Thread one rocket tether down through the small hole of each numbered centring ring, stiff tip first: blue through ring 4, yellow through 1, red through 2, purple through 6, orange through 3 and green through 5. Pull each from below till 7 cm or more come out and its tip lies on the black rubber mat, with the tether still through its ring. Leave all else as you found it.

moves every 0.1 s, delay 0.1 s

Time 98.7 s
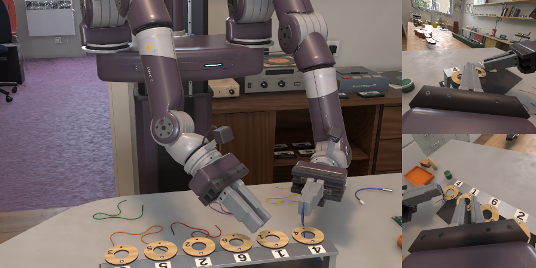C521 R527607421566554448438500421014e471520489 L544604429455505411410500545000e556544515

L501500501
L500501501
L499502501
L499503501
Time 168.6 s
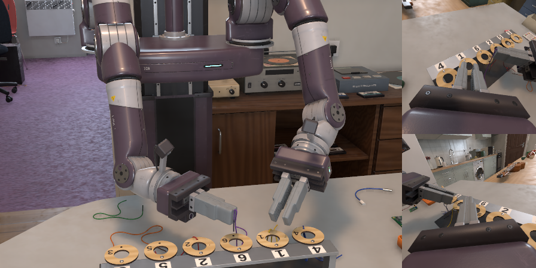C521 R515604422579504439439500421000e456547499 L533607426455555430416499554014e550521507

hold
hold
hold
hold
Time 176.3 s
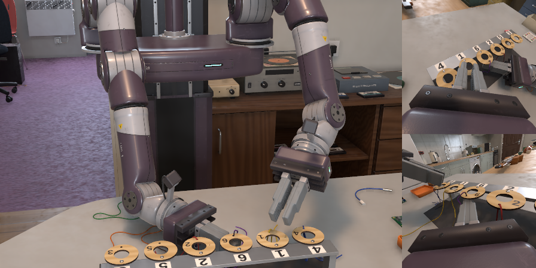C521 R517620421576509436436500423000e459559498 L533607426455555430416499554014e550521507

R499505502507500508500
R496508504510500511500
R493509506512500514500
R489509510514500517500
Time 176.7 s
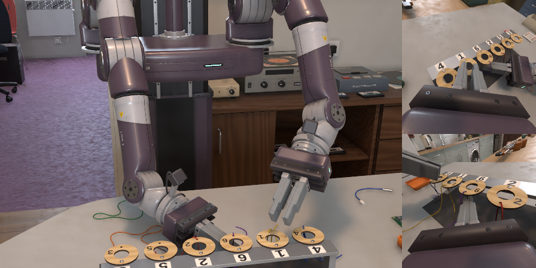C521 R515623422573529438436500424000e459550497 L533608426455555430416499554014e550521507

R485508514514500518500
R483506516512500514500
R482504516508500509500
R481503516504500505500
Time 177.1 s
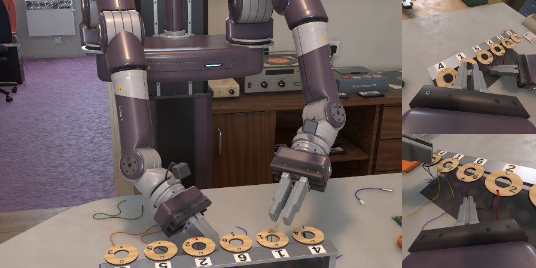C521 R509626428565552445435500424000e459538496 L533607426455555430416499554014e550521507

R481502517
R481501517
R482501516
R486500514
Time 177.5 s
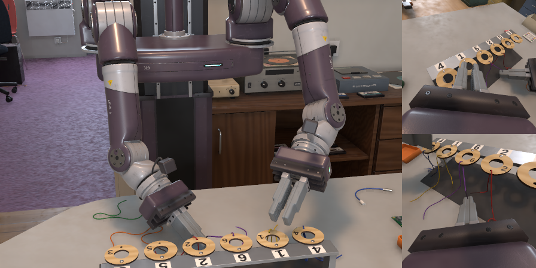C521 R501627435564554445435500424000e455535498 L533607426455555430416499554014e550521507

R490500509
R500499500
R510499492
R514499489
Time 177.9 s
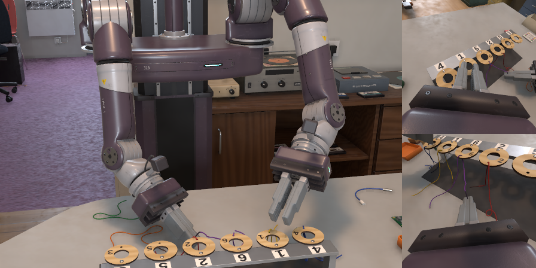C521 R500627435564554445435500424000e455535498 L533607426455555430416499554014e550521507

R512499491
R508499494
R505498496500500500518
R502499499
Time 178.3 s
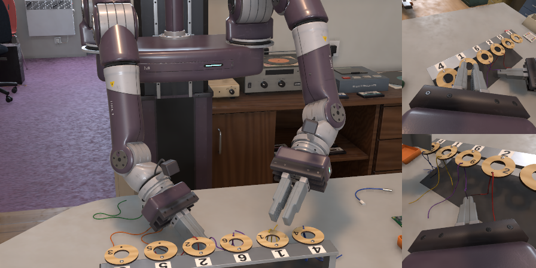C521 R504627432564554446435500424000e456536498 L533607426455555430416499554014e550521507

hold
hold
R499498501
R495495504
